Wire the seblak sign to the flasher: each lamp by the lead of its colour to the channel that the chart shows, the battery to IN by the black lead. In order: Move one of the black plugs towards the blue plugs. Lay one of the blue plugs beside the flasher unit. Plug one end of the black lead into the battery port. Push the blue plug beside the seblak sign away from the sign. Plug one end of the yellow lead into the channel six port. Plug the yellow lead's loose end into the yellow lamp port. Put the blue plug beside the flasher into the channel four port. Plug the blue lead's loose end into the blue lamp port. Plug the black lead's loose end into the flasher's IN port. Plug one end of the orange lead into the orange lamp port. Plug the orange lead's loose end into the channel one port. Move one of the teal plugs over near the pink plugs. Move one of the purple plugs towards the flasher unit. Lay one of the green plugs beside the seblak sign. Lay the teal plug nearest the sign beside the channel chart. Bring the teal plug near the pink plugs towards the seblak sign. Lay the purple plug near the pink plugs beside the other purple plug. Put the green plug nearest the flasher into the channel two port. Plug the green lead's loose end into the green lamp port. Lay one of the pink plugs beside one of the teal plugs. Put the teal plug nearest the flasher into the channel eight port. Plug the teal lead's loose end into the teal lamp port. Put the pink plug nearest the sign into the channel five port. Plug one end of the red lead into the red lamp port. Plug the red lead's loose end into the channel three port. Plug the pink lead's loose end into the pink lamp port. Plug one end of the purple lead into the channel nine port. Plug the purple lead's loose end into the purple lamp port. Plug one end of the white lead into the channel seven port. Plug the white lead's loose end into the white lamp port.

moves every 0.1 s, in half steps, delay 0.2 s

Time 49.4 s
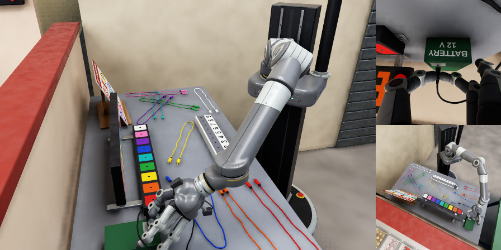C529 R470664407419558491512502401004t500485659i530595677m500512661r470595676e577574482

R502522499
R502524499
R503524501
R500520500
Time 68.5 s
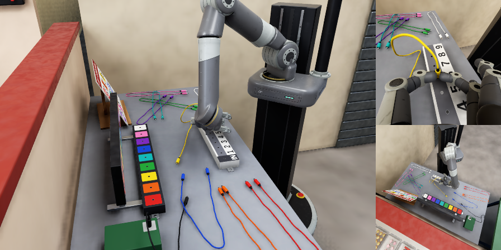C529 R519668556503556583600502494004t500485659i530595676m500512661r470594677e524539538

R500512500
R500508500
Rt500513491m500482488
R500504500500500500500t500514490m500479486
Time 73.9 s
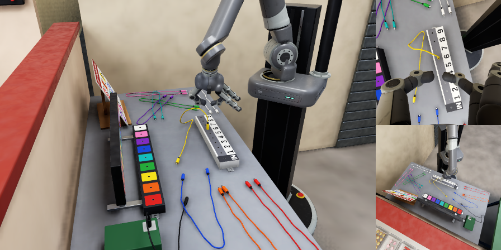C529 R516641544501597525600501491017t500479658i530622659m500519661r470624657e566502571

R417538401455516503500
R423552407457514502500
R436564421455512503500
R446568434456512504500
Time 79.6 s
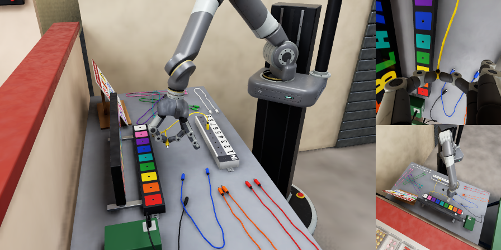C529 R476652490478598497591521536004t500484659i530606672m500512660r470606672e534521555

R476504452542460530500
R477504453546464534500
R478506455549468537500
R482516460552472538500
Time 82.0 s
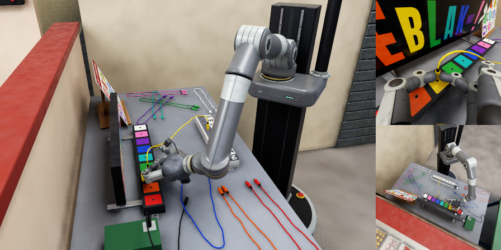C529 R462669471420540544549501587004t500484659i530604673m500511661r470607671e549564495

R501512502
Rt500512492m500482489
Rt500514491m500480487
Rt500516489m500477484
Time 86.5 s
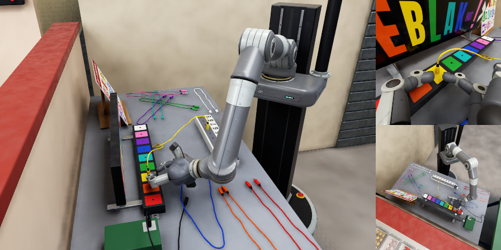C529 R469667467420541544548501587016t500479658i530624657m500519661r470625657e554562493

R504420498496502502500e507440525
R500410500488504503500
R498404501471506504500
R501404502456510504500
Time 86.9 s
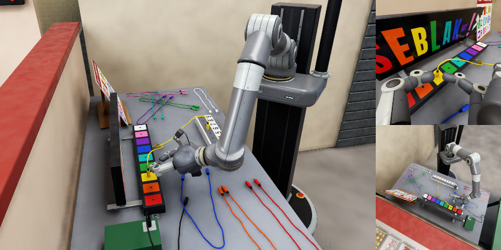C529 R471651466420541543549504587016t500479658i530624657m500519661r470625657e556549498

R500414504442514506500
R497432503429518508500
R497454503423522504500
R500476504421524500500e490446575
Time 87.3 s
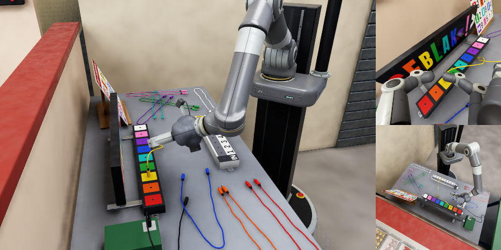C529 R471632466420552532555538574016t500479658i530624657m500519661r470625657e558529514

R499492503425524499500e488458567
R499504503430524496500
R504518505438526493500
R509526505446530491500
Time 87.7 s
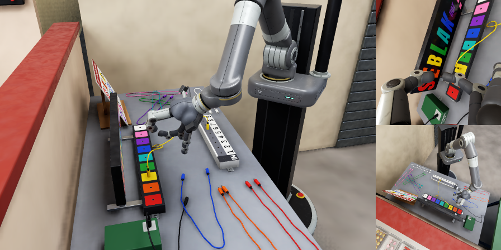C529 R471628467424564512564571529016t500479658i530624657m500519661r470625657e556519528

R514524507456536489500
R523516507465542490500
R529508511467548491500
R534502511467554491500
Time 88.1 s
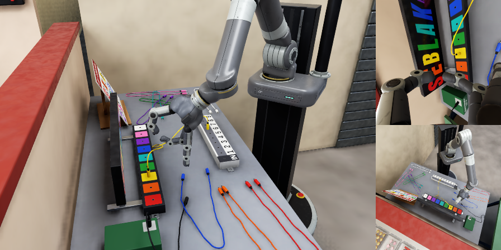C529 R474632468430571504569570483016t500479658i530624657m500519661r470625657e555517531

R534498511469558490500
R533498509471558493500
R534500511472560495500e497504497
R534500511474560496500
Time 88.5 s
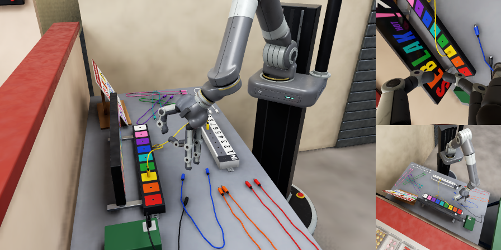C529 R481633470438577513556556439016t500479658i530624657m500519661r470625657e556517531

R532500512478562499500
R534500511478562501500
R535500509479562503500
R534500511483562506500
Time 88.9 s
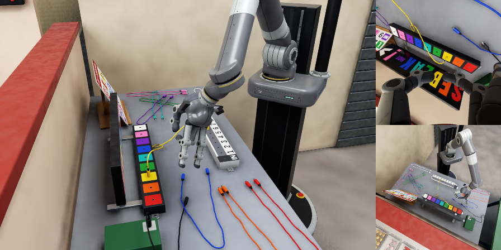C529 R489633473448582525520540410016t500479658i530624657m500519661r470625657e556518529

R532500512484564507500
R534500511484564509500
R534500511487564510500
R534500511490564513500e497512484
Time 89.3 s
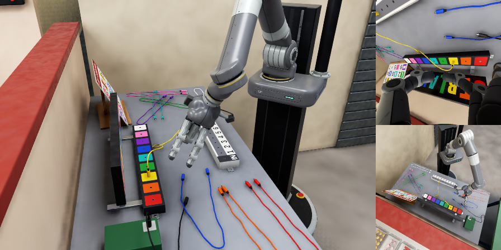C529 R497633476458584535472525407016t500479658i530624657m500519661r470625657e557519526

R533500509491562515500
R532502512492562517500
R534502511496562520500
R533506509498562521500
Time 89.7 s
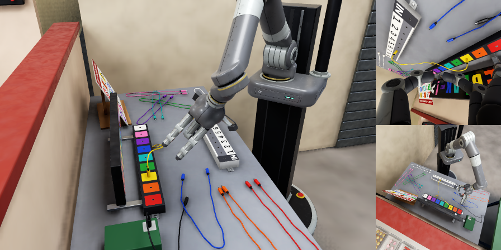C529 R505633478469583546429512431016t500480658i530624657m500519661r470625657e558522522

R533522509498560521500
R529540511500556520500
R524562509502544519500
R518584505502530514500
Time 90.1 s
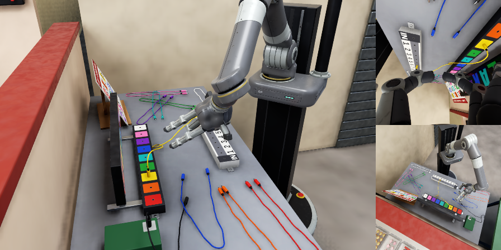C529 R512636481481580556404497471016t500480658i530624657m500519661r470625657e558526516

R510594502501516506500e476550465
R503596503499506503500e472552471
R499586503498502501500
R500572500
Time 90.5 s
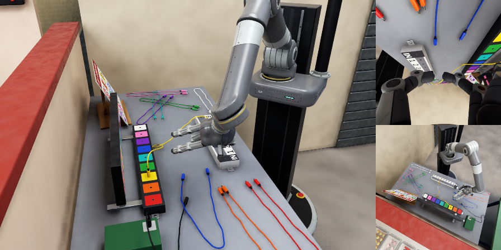C529 R516655482486578561401489491016t500480658i530624657m500519661r470625657e553538508

R499550498
R500530500
R501512502
hold
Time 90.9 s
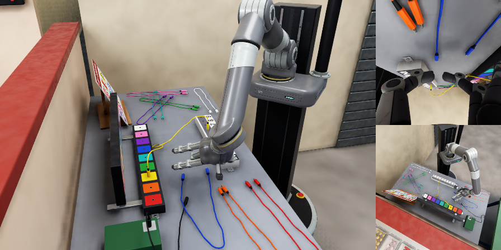C529 R516669482486578561401489492016t500480658i530624657m500519661r470625657e551545504

hold
R498518510
R496538521
R497544523
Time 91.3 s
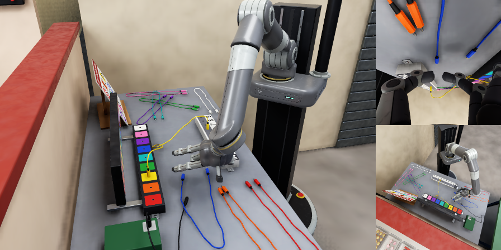C529 R516670482486578561401488492016t500480658i530624657m500519661r470625657e551545504

R497540519497500499500
R499532512
R497522503
R499514498
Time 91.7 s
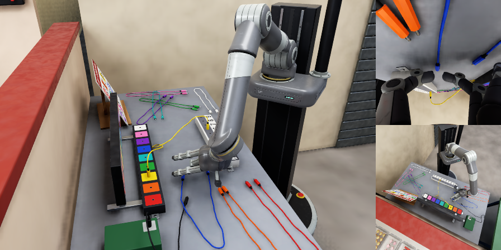C529 R515680487486579560401489492016t500480658i530624657m500519661r470625657e548549503

R500510500
hold
hold
R500500500
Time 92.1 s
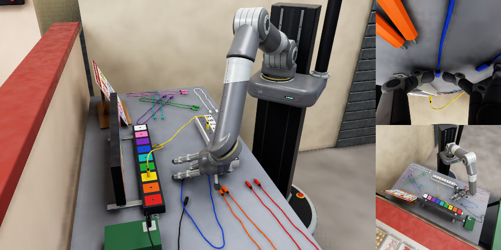C529 R515683487486579560401489492016t500480658i530624657m500519661r470625657e548551502

hold
Rt500504500m500495500
Rt500505500m500494500
hold
Rt500504500m500494500
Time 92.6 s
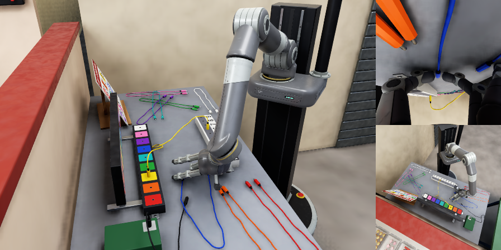C529 R515683487486579560401489492011t500482658i530624657m500516661r470625657e548551502

R500500500t500504500m500494500
Rt500499500m500499499
Rt500505496i500497502m500490493r500498502
Rt500511492i500493506m500480486r500494505
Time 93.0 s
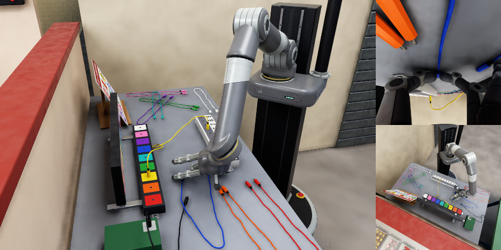C529 R515683487486579560401489492005t500484659i530624657m500512662r470625657e548551502

Rt500517488i500492506m500473480r500491508
Rt500516489i500492506m500475482r500491507
Rt500515491i500492506m500476485r500492506
Rt500517489i500492506m500474482r500492506
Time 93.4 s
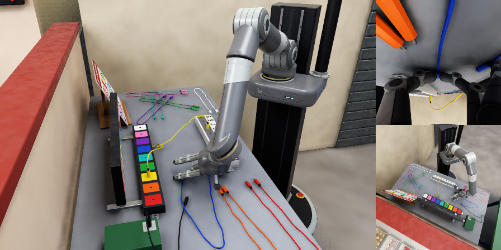C529 R515683487486579560401489492004t500484658i530619662m500512660r470617663e548551502

Rt500519487i500492506m500471479r500492505
Rm500470478r500492505
Ri500492505
Ri500492505r500493504
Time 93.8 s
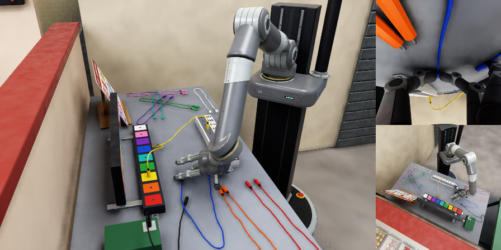C529 R515683487485579560401488492004t500484658i530616664m500512661r470607670e548550502

Ri500492505r500494503
hold
R501492502i500492505r500496502
R501480502r500496502
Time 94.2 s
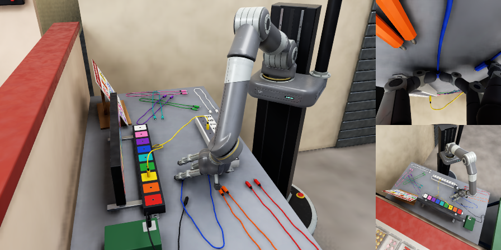C529 R515683487485579559401487492004t500484659i530614665m500512661r470600674e548550502

R501458502i500492505r500496502
R500434500t500517488i500492505m500474481r500496502e506458524
R499414498t500514491i500492505m500478486r500495502e511448530
R500402500t500511493i500491504m500483490r500495502e517442534
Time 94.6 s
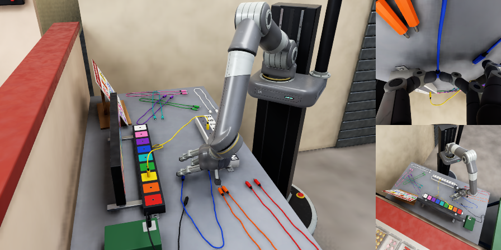C529 R515673487486579560401489492004t500484659i530605671m500512661r470596676e549544506

R502398505497500497500t500512492i500491504m500481488r500497501
R502402514492498493500t500514490i500493503m500478485
R500412530482496484500t500516489i500497502m500475482r500501499
R502422543472492477500t500518488m500473480r500502499
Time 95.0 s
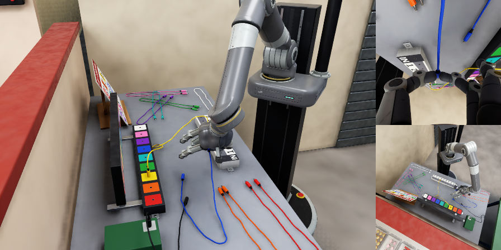C529 R515652488487582556401491491004t500484658i530594676m500512661r470592678e554529516

R504438557464488472500t500520486i500501500m500470477
R505458566456486469500e533426619
R504476568452486467500t500521486m500469477e545442600
R503488565451486469500e534458586
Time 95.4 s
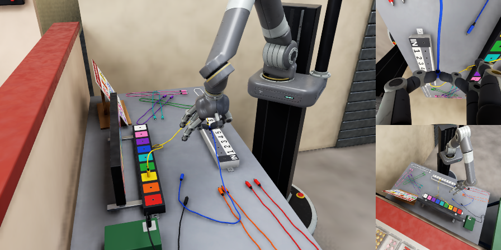C529 R517638500501595531402507482004t500484659i530594677m500512661r470594677e559510542

R502496563453486473500
R502500563454486477500
R503502560455488478500
R503502556456488480500
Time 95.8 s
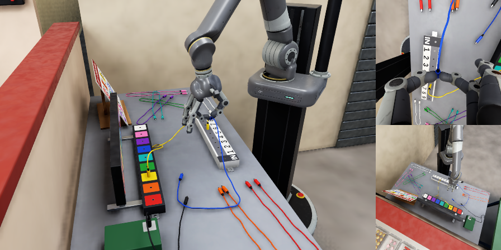C529 R518637513519598498408517466004t500485659i530594677m500512661r470594677e564503559

R501504556454488481500
R502506558452488482500
R504506557453488484500
R504514557451490484500
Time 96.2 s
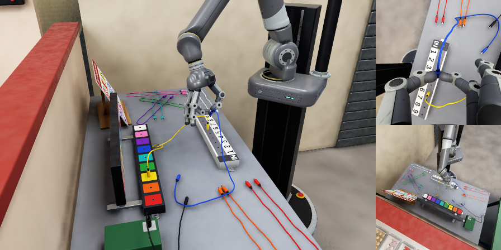C529 R519637525534588467414515451004t500485659i530594677m500512661r470594677e560504570

R505530559450490485500
R502552554455492487500
R502576539469494490500
R503588521482498495500
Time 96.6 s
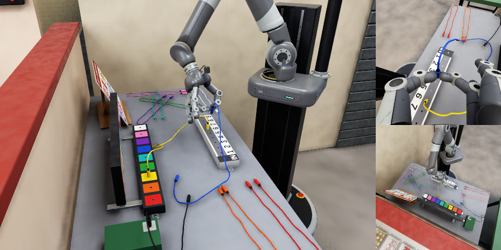C529 R520643537545568442419503441004t500485659i530594677m500512661r470594677e542513583

R501584506
R501568502500500500500
R502546499
R500524500
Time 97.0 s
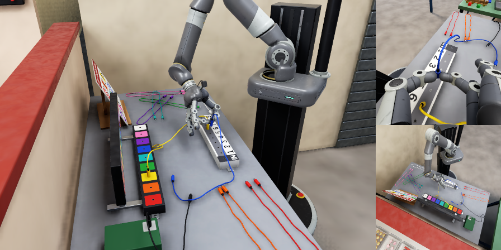C529 R521661539548561437420500440004t500485659i530594677m500512661r470594677e525528590

R501508502
Rt500518487i500499500m500472481r500499500
Rt500515489i500495502m500477485r500495502
Rt500512492i500494502m500482490r500494502
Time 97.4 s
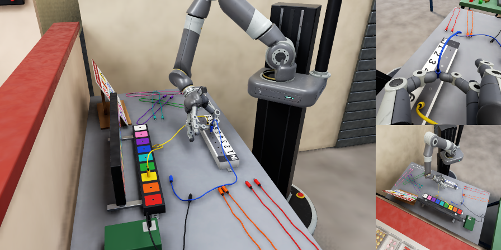C529 R521664539548561437420500440004t500485659i530594677m500512661r470594677e523530590

R502504499497500499500t500511493i500498501m500484491r500498501
R505512496492500493500i500501499r500502499
R506518495488500488500i500504499m500484490r500504499
R505518496488500488500m500482489
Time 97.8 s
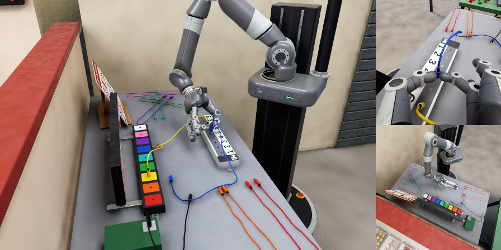C529 R521665539549559435420501440004t500485659i530590678m500512662r470590678e522532591

R505516496492500493500
R503516497497500497500
R502514499i500501499r500501499
R501512502
